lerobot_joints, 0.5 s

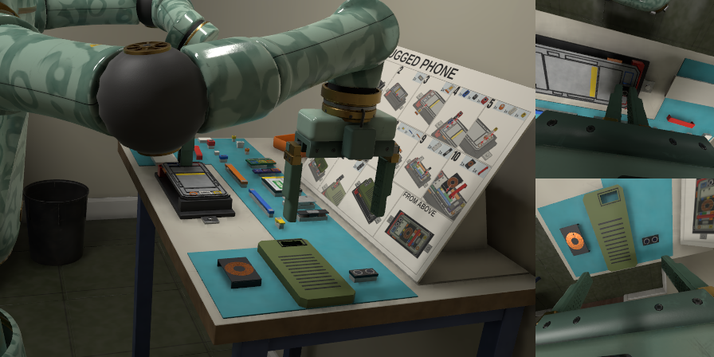R joints 112 66 -87 98 -128 122 -99, 528 -386 111, 1 0 -100, 100 1 1, 110. L joints 110 18 -95 112 124 -103 126, 436 22 44, 0 0 -100, -1 100 0, 10. Torso joints 182. Base. Camera 167 -1055 403, 35 88 -33, 94 -34 10
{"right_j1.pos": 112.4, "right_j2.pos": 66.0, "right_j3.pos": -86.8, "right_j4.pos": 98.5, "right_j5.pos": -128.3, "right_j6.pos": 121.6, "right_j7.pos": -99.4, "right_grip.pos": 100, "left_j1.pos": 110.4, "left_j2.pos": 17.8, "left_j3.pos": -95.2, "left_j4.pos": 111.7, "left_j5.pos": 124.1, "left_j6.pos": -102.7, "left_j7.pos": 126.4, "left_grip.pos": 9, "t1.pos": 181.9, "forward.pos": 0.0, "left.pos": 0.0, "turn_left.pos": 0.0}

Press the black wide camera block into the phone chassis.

{"right_j1.pos": 112.6, "right_j2.pos": 65.8, "right_j3.pos": -86.8, "right_j4.pos": 98.1, "right_j5.pos": -128.3, "right_j6.pos": 121.7, "right_j7.pos": -99.6, "right_grip.pos": 100, "left_j1.pos": 109.1, "left_j2.pos": 17.8, "left_j3.pos": -95.8, "left_j4.pos": 111.4, "left_j5.pos": 122.7, "left_j6.pos": -102.0, "left_j7.pos": 125.8, "left_grip.pos": 0, "t1.pos": 180.8, "forward.pos": 0.0, "left.pos": -0.1, "turn_left.pos": 0.0}
